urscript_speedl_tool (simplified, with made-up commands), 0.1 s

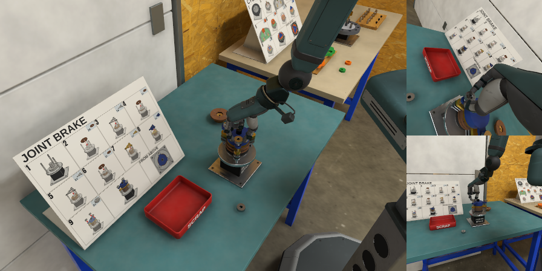R 98 610 638, -1 100 0, -99 -1 14, 10, tips 15 30 124, 16 65 125, 7 45 63. Base. Camera 790, 0 69 73, 100 0 0

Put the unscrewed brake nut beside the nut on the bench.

speedl(in_tool([0.001, 0.002, -0.068, 0.00, 0.00, 0.00]), a=5)
rq_move(255)
set_thumb([0.000, 0.000, 0.000])
set_index([0.000, 0.000, 0.000])
set_middle([0.000, 0.000, 0.000])
set_base([0.000, 0.000, 0.00])
